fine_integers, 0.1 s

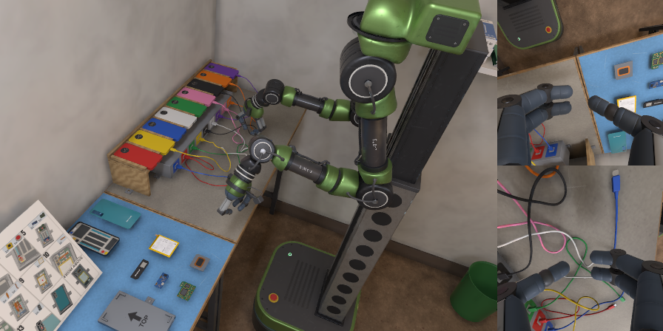R 463 -161 84, 4 7 -100, -98 18 -3, 25, tips 0 -21 130, 12 20 131, -12 20 130. L 327 332 162, 8 1 -100, 34 94 3, 18, tips 0 18 129, 12 -17 131, -12 -17 131. Base. Camera 76 1048 1063, 22 -70 -68, -92 -37 9
46325,-16088,8407,-19663,23502,371,2453,0,-2146,12968,1151,2020,13074,-1151,2014,13039,32728,33155,16198,5370,30191,332,1849,0,1821,12916,1151,-1727,13073,-1151,-1749,13091,0,0,0

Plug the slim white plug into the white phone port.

47308,-14963,8561,-17294,25298,193,1849,0,-1866,12963,1152,1721,13072,-1151,1721,13038,32727,33158,16196,5371,30194,338,1831,0,1827,12910,1151,-1662,13075,-1151,-1760,13084,5,-4,-1
